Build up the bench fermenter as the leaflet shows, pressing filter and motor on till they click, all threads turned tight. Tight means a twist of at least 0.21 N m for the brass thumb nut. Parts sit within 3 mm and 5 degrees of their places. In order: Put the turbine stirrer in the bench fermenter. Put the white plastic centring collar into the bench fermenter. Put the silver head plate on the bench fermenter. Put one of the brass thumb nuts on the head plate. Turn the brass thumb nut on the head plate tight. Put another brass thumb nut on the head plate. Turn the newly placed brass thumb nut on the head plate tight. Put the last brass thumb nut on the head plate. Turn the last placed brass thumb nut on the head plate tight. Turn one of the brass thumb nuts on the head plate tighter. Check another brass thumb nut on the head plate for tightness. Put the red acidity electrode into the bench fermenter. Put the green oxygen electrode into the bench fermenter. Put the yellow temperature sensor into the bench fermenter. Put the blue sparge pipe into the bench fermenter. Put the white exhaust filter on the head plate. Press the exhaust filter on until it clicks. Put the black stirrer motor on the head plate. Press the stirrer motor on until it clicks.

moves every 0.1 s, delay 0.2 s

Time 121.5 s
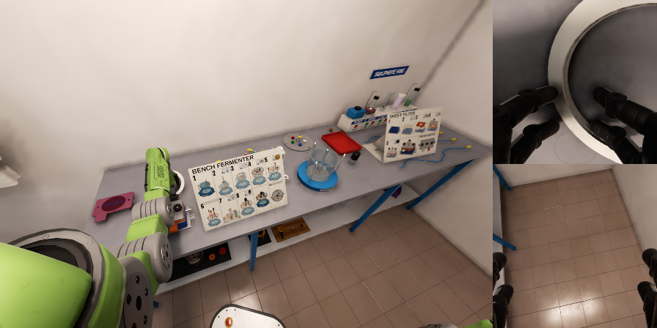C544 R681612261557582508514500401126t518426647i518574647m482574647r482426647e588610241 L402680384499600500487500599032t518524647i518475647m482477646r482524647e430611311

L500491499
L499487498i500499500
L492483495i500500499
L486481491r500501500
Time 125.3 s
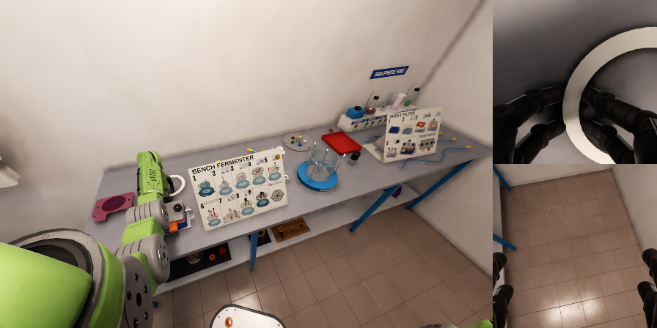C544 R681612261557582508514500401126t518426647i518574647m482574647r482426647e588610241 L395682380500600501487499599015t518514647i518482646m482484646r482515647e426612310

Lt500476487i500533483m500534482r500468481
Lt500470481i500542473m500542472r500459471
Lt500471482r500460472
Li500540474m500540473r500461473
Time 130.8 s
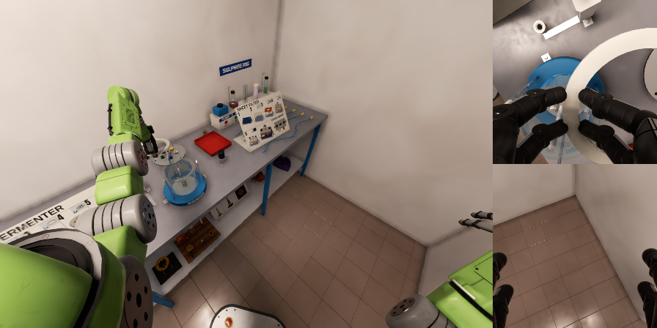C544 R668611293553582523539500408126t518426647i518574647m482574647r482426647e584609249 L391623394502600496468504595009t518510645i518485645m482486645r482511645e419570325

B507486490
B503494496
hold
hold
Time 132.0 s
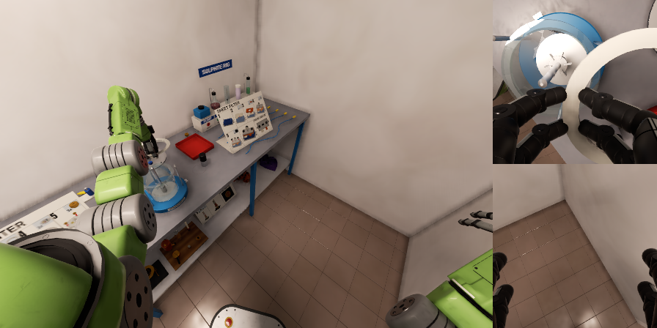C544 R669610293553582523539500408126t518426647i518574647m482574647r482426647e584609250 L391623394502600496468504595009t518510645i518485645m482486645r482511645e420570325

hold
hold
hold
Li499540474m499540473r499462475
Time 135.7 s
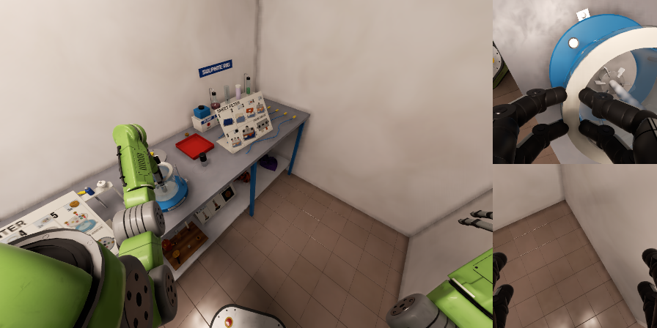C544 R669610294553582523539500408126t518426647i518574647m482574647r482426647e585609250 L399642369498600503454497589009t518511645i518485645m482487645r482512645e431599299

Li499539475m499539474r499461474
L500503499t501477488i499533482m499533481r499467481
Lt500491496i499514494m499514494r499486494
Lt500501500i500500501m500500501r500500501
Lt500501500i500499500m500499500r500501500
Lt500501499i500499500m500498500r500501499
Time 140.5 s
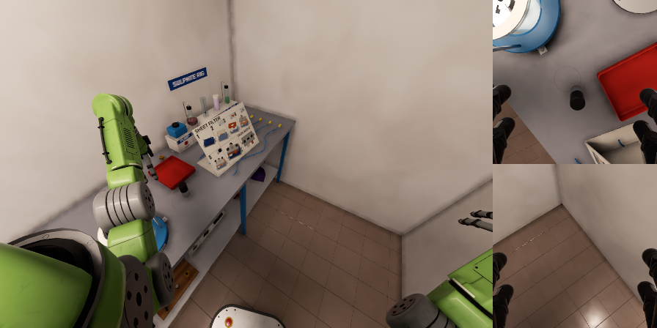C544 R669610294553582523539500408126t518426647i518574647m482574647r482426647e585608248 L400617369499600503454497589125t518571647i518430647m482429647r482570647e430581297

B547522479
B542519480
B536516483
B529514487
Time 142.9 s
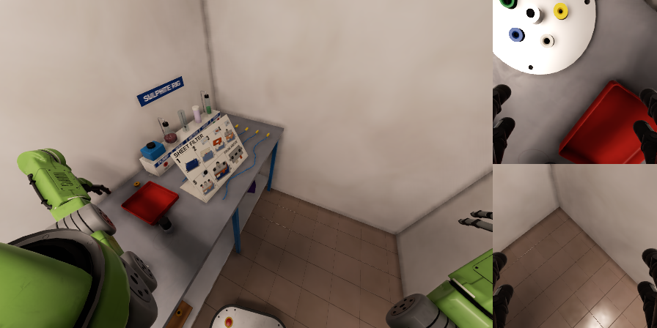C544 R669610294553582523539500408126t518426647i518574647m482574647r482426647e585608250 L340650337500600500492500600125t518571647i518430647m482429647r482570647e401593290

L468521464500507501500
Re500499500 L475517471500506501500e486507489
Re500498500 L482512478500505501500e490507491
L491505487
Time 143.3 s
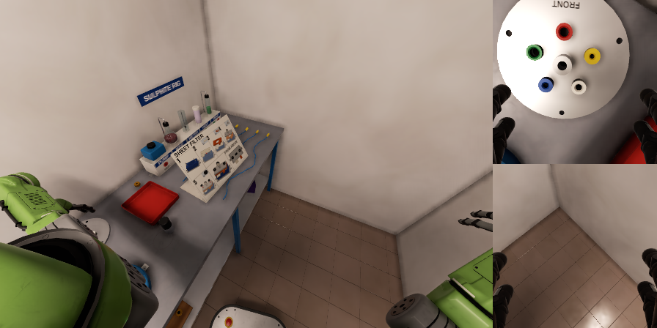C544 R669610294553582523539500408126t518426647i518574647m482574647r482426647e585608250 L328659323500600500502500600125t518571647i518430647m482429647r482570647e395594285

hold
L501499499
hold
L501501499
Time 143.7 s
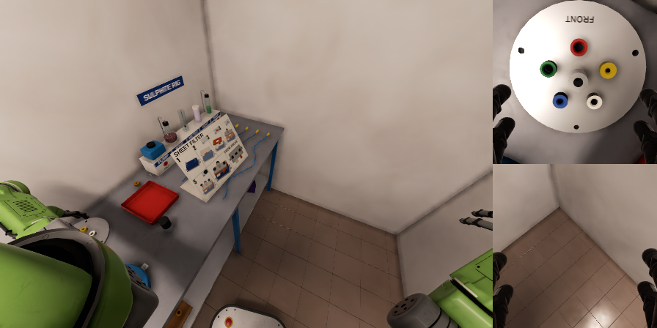C544 R669609294553582523539500408126t518426647i518574647m482574647r482426647e585607250 L324661319500600500506500600125t518571647i518430647m482429647r482570647e392594283

L500507500
L500515500
L500523501
L500528502
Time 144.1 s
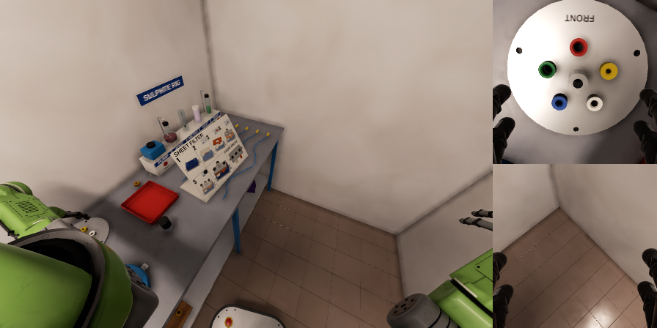C544 R669609294553582523539500408126t518426647i518574647m482574647r482426647e585607250 L324664320500600500506500600125t518571647i518430647m482429647r482570647e392595283

L500525502
L500521500
L501516499
L501512498
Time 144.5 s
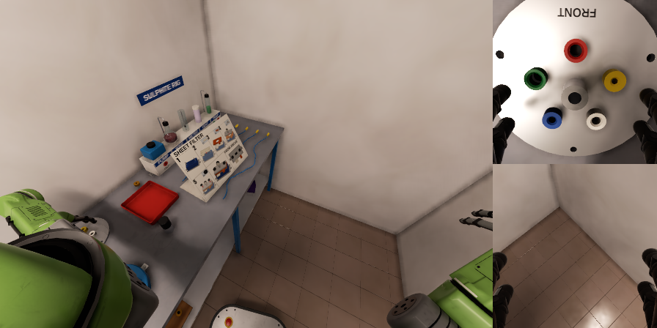C544 R669609294553582523539500408126t518426647i518574647m482574647r482426647e585607250 L324674320500600500506500600125t518571647i518430647m482429647r482570647e391598284

L500506499
hold
hold
hold
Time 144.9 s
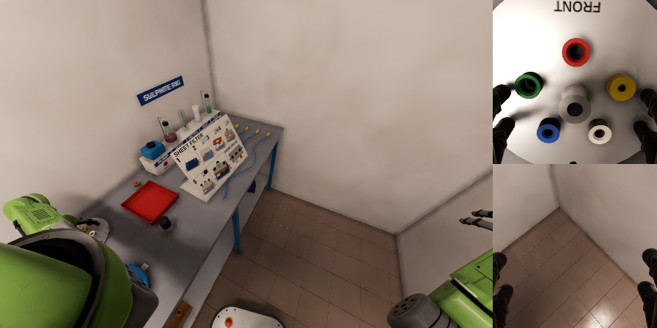C544 R669609294553582523539500408126t518426647i518574647m482574647r482426647e585607250 L324679320500600500506500600125t518571647i518430647m482429647r482570647e390599285

hold
hold
L501499500
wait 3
Lt500494500i500505500m500505500r500495500
hold
Lr500495500
L501499499t500498500i500504500m500504500r500495500
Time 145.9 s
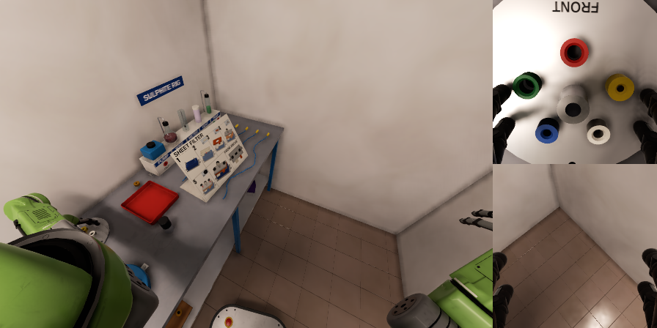C544 R669609294553582523539500408126t518426647i518574647m482574647r482426647e585607250 L324679321500600500506500600119t518568647i518432647m482432647r482568647e390599285

Lt500498500i500504500m500504500r500495500
Li500504500m500504500r500495500
Lt500497500i500504500m500504500r500495500
Lt500497500i500499500m500504500r500495500
Lt500497500m500504500r500495500
Lt500497500m500505500r500495500
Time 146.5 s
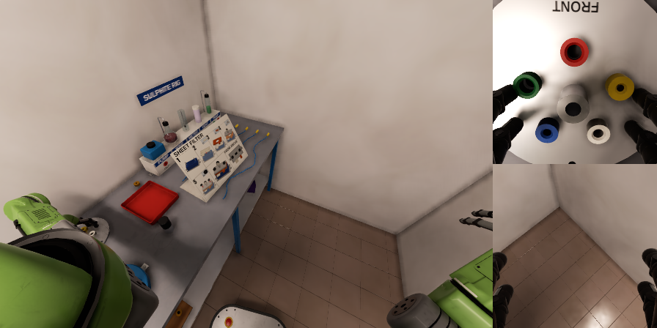C544 R669609294553582523539500408126t518426647i518574647m482574647r482426647e585607250 L324679321500600500506500600108t518562647i518438647m482439647r482559647e390599285

Lt500497500m500505500r500495500
Lt500497500m500505500r500495500
Lt500497500m500505500r500494500
Lt500502500m500505500r500494500
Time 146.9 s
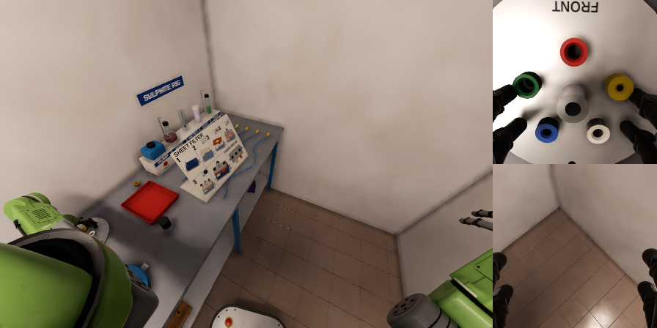C544 R669609294553582523539500408126t518426647i518574647m482574647r482426647e585607250 L324679321500600500506500600106t518558647i518436647m482444646r482554646e390599285

Lm500506500r500494500
Lm500506500r500494500
Lm500506501r500494501
Lm500506501r500494501
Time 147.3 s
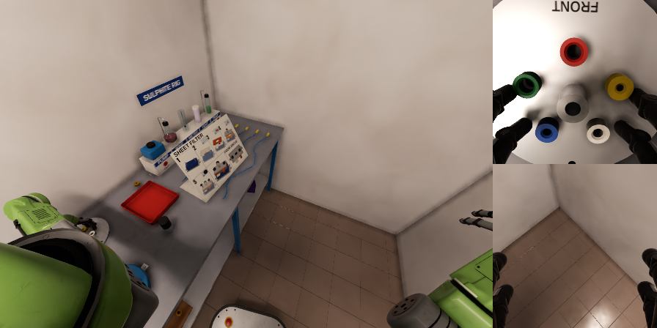C544 R669609294553582523539500408126t518426647i518574647m482574647r482426647e585607250 L324679321500600500506500600107t518560647i518436647m482450646r482548646e390599285

Lm500500501r500494500
Lm500499500r500495500
Lr500495500
Lt500490500i500510501m500509499r500491499
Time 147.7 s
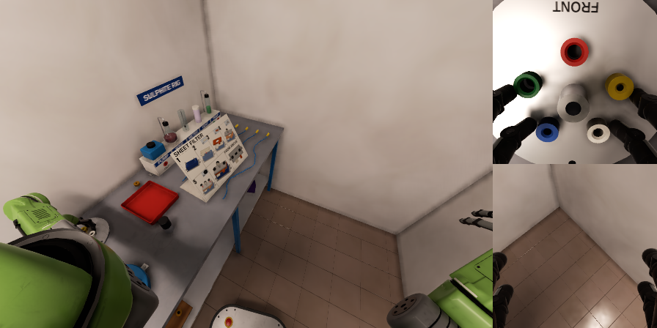C544 R669609294553582523539500408126t518426647i518574647m482574647r482426647e585607250 L324678321500600500506500600108t518560647i518436647m482452647r482543647e390599285

Lt500475500i500531502m500529496r500472495
Lt500463496i500551497m500546488r500456486
Lt500461495i500556494m500549485r500452482
hold
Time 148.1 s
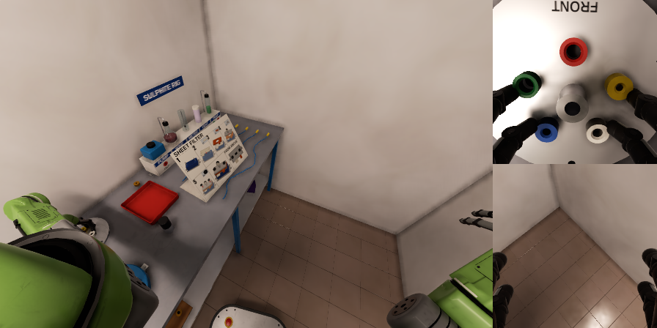C544 R669609294553582523539500408126t518426647i518574647m482574647r482426647e585607250 L324679321500600500506500600101t518556647i518439647m482455646r482540646e390599285

Li500555493
Lt503468496i500556493m500548485r500452483
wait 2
L500492499
L501484499500498500500
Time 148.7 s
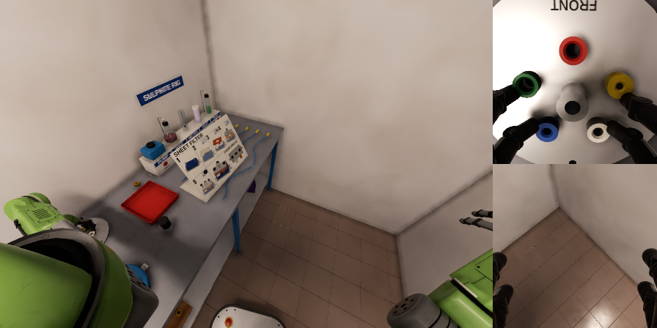C544 R669609294553582523539500408126t518426647i518574647m482574647r482426647e585607250 L324679321500600500506500600094t515550647i518440647m482456646r482540646e390599285

L502473502501492500500
L505466505501485500500i499556492m499548484r499452482
L509463507500479500500i499556492m499548484r499452482
L511465508500475501500i498556492m499548484r499452482
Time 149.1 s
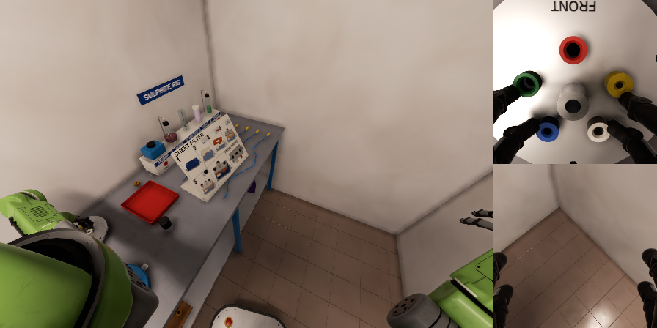C544 R669608294553582523539500408126t518426647i518574647m482574647r482426647e586607250 L326671321501600500495500600093t515550647i518440647m482457646r482541646e393599284

L511469509500474501500t504469495i498556492m498548484r498452482
L511472509500474500500i498556492m498548484r498451482
L510472508500474500500i498556493m498548485r498451483
L511473508500474500500i498555493m498548485r498451483
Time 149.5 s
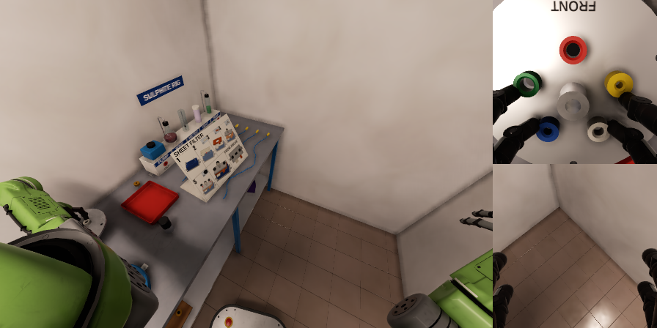C544 R669609294553582523539500408126t518426647i518574647m482574647r482426647e585607250 L329661325500600500463500593093t515550647i518440647m482457646r482541646e395598285

L511473508500474500500i498554493m498548484r498451482
L511473508500474500500i497555493m498548485r498451483
L512474507500474500500i497556492m498548484r498451482
L512475507500474500500i497555493m497548485r498451483
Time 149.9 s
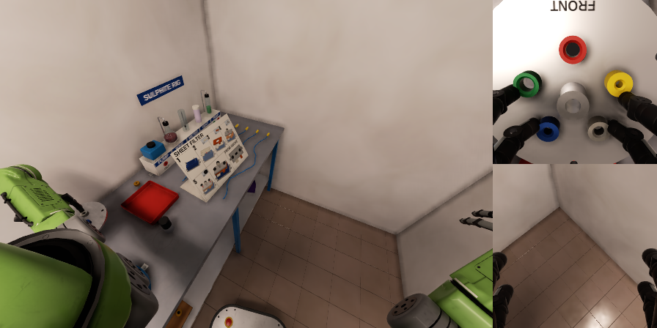C544 R669609294553582523539500408126t518426647i518574647m482574647r482426647e585607250 L333651328500600500431500572093t515549647i518440647m482457646r482541647e398597286

L512475507500474500500i497555493m497548485r497451483
L512475506499474500500i497555493m497548485r497451483
L511475506499474500500i497556492m497548484r497451482
L512475506500474500500i497556492m497547484r497451482
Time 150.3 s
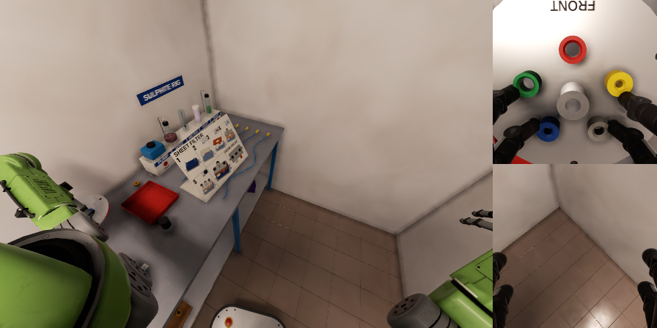C544 R669609294553582523539500408126t518426647i518574647m482574647r482426647e585607250 L338641332500600500407500536093t515549647i518440647m482457646r482542647e400595288

L512475506500475500500i496556492m497547484r497451482
L512476506500475499500i496555493m497547485r497451482
L512476506500474499500i496555492m496547484r497451482e503485505
Re502502501 L512476505499474500500i496555493m496547485r496451482e504482504
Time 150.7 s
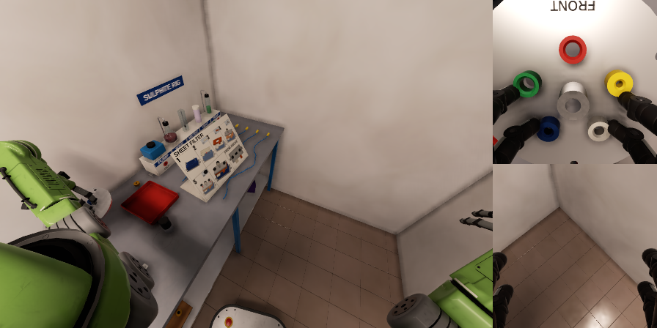C544 R669609294553582523539500408126t518426647i518574647m482574647r482426647e585607250 L342633335500600501400500503093t515549647i518440647m482457646r482542647e401593289

Re502504502 L512476505499475500500i496556492m496547484r496451482e506479503
L513477505500475499500i496556492m496547484r496451482
L512475505500474500500i495556492m496547484r496451482
L512477504499474500500i495555493m496547485r496451482
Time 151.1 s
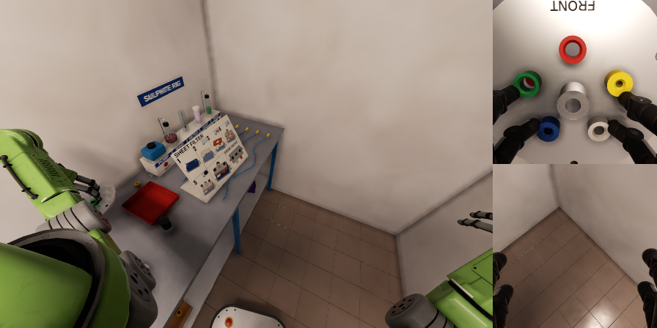C544 R669611294553582523539500408126t518426647i518574647m482574647r482426647e585610250 L348626338500600501408500460093t515549647i518440647m482457646r482542647e404587291

L512476505500475499500t504470496i495555493m496547485r496451482
L511478504500476499500i495555492m496547485r496451482
L507485502500485500500i495555492m495547484r496451482
Li495555493m495547485r495451482
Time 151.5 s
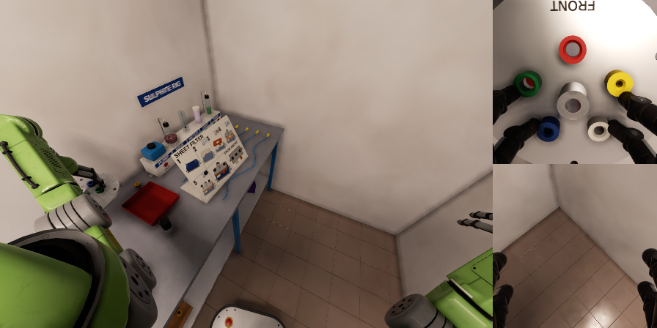C544 R669611293553582523539500408126t518426647i518574647m482574647r482426647e585610250 L352617341500600501430501429093t516549647i518440647m482457646r482542647e406583292

Li495555492m495547485r495451482
L501496498i494555492m495547485r495451482
L501496498499500499500i494555492m495547485r495451482
Li494555492m495547485r495451482e501491500
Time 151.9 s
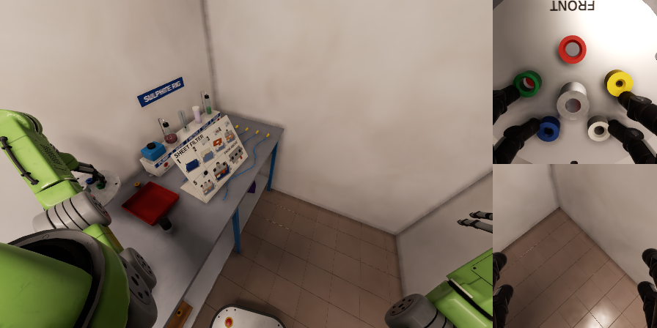C544 R669611293553582523539500408126t518426647i518574647m482574647r482426647e585610250 L353616341500600500433500426093t516549647i518440647m482457646r482542647e406582292

Li494555492m495547485r495451482e502493499
Li494555493m495547485r495451482e502496499
Lt504469495i494555492m494547485r495451482e501497499
Li494555492m494547485r494451482e501497499
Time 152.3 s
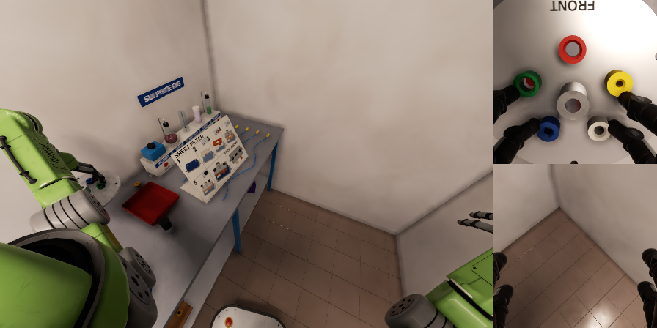C544 R669611293553582523539500408126t518426647i518574647m482574647r482426647e585610250 L353616341501600500433500426093t516549647i518440647m482457646r482542647e406580292

Li493555493m494547485r494451482e501497499
Li493554493m494547485r494451482e501497499
Re500501501 L502495498i493554493m494547485r494451482e502497499
Re501502501 Li493554493m494547485r494451482e502496499
Li493554493m494547485r494451482
Li493554493m494547485r494451482
Li493554493m494547485r494451482
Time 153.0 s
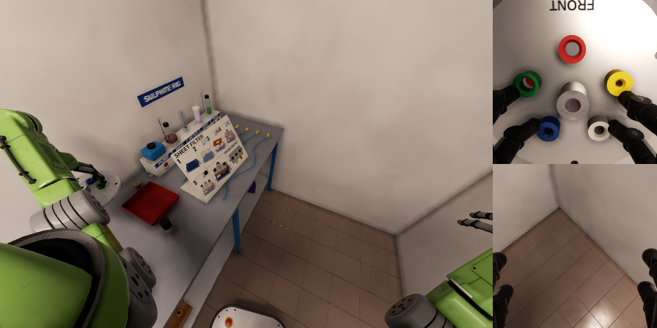C544 R669611293553582523539500408126t518426647i518574647m482574647r482426647e586610250 L353616341500600500433500426093t516549647i518440647m482457646r482542647e407580292

L501497498i493554493m493547485r494451482 B500498502
Li493554493m493547485r494451482 B497489507
Li492554493m493547485r494451482 B491477515
Li492554493m493547485r493451482 B486465523
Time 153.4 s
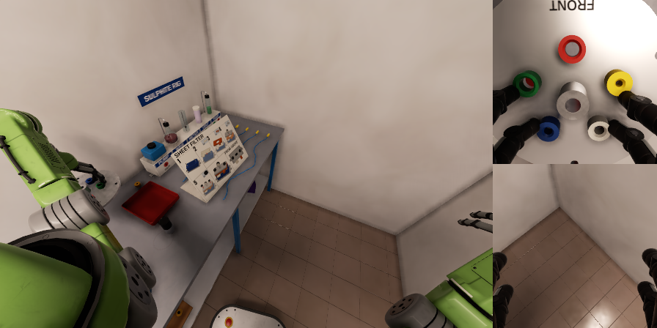C544 R669610293553582522539500408126t518426647i518574647m482574647r482426647e586610250 L353616341501600500433500426093t516549647i518440647m482457646r482542647e407580292

Li492554493m493547485r493451482 B483455530
Li492554493m493547485r493451482 B481446535
Li492554493m493547485r493451482 B479441538
Li492554493m493547485r493451482 B478439540
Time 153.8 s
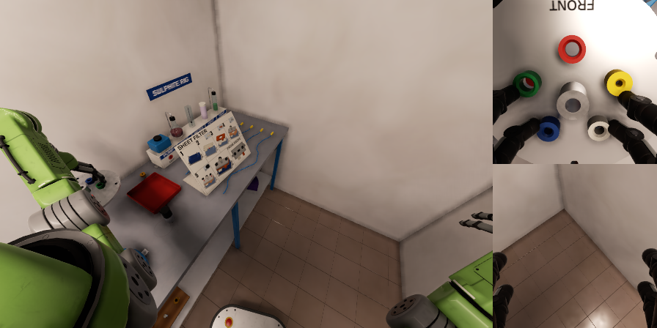C544 R670610293553582523539500408126t518426647i518574647m482574647r482426647e585610250 L354616340501600500433500426093t516549647i518440647m482457646r482542647e407579294

Li492554493m493547485r493451482 B479440540
Li492554493m493547485r493451482 B481444537
Li492554493m493547485r493450482 B482450533
Li492554493m492547485r493450482 B484458528
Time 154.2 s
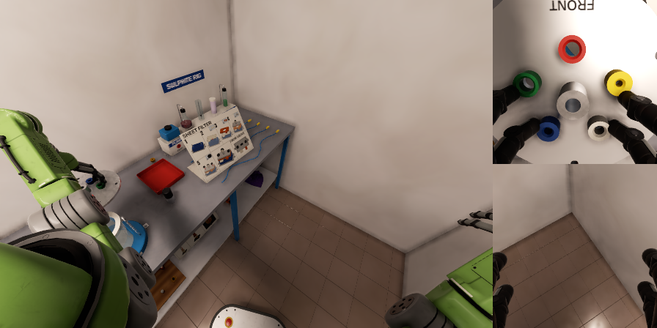C544 R669611294553582523539500408126t518426647i518574647m482574647r482426647e583610251 L353616341501600500433500426093t516549647i518440647m482457646r482542647e404580296

Li491554493m492547485r493451482 B488468521
Li491554493m492547485r492451482 B493480513
Li491554493m492547485r492450482
Li491554493m492547485r492450482
